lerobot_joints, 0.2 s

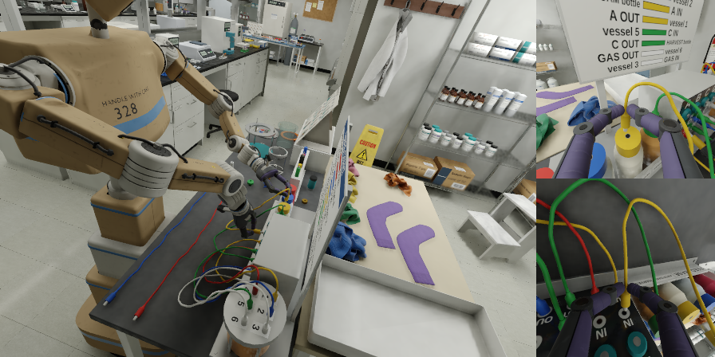R joints 77 9 -110 66 -39 -7 64, 503 -52 93, 29 34 -90, 9 92 37, 2, tips 0 -9 146, 0 9 147. L joints 49 25 -89 70 23 -5 152, 594 76 190, 79 -58 -18, -59 -81 0, 2, tips 0 9 146, 0 -9 146. Torso joints 617. Base. Camera 563 -672 752, -5 82 -57, 97 17 16
{"right_j1.pos": 77.0, "right_j2.pos": 9.1, "right_j3.pos": -109.7, "right_j4.pos": 65.8, "right_j5.pos": -38.6, "right_j6.pos": -7.1, "right_j7.pos": 64.5, "right_grip.pos": 1, "right_thumb_x.pos": 0.0, "right_thumb_y.pos": -9.2, "right_thumb_z.pos": 146.1, "right_index_x.pos": 0.0, "right_index_y.pos": 9.2, "right_index_z.pos": 146.7, "left_j1.pos": 48.8, "left_j2.pos": 24.9, "left_j3.pos": -89.4, "left_j4.pos": 69.5, "left_j5.pos": 22.9, "left_j6.pos": -4.7, "left_j7.pos": 152.4, "left_grip.pos": 1, "left_thumb_x.pos": 0.0, "left_thumb_y.pos": 9.5, "left_thumb_z.pos": 145.8, "left_index_x.pos": 0.0, "left_index_y.pos": -8.9, "left_index_z.pos": 146.2, "t1.pos": 617.3, "forward.pos": 0.0, "left.pos": 0.0, "turn_left.pos": 0.0}

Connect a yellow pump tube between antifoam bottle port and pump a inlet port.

{"right_j1.pos": 76.3, "right_j2.pos": 8.5, "right_j3.pos": -109.8, "right_j4.pos": 64.7, "right_j5.pos": -38.1, "right_j6.pos": -7.2, "right_j7.pos": 64.2, "right_grip.pos": 0, "right_thumb_x.pos": 0.0, "right_thumb_y.pos": -2.8, "right_thumb_z.pos": 143.2, "right_index_x.pos": 0.0, "right_index_y.pos": 0.2, "right_index_z.pos": 142.7, "left_j1.pos": 48.3, "left_j2.pos": 24.0, "left_j3.pos": -89.2, "left_j4.pos": 68.4, "left_j5.pos": 23.2, "left_j6.pos": -4.7, "left_j7.pos": 152.3, "left_grip.pos": 0, "left_thumb_x.pos": 0.0, "left_thumb_y.pos": 3.8, "left_thumb_z.pos": 143.5, "left_index_x.pos": 0.0, "left_index_y.pos": -1.3, "left_index_z.pos": 143.0, "t1.pos": 617.4, "forward.pos": 0.0, "left.pos": 0.0, "turn_left.pos": 0.0}
